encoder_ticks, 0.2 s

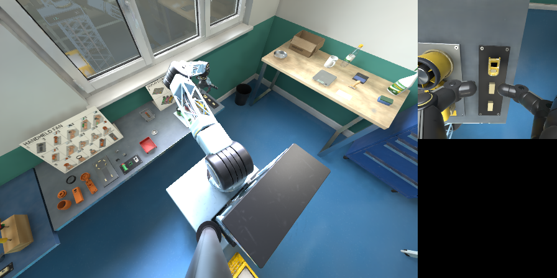R joints 11 84 -52 61 62 59 28, 762 -483 69, -2 -3 -100, 0 -100 3, 34, tips 0 -30 158, 30 125 157, 0 27 160, -30 124 157. Torso joints 633. Camera -11 159 1026, 36 -32 -88, -67 -75 0
2171,3006,1462,2743,2749,2722,2368,34,0,-30,158,30,125,157,0,27,160,-30,124,157,633

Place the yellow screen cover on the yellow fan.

2197,3028,1472,2700,2753,2719,2375,34,0,-30,158,30,125,157,0,27,160,-30,124,158,633
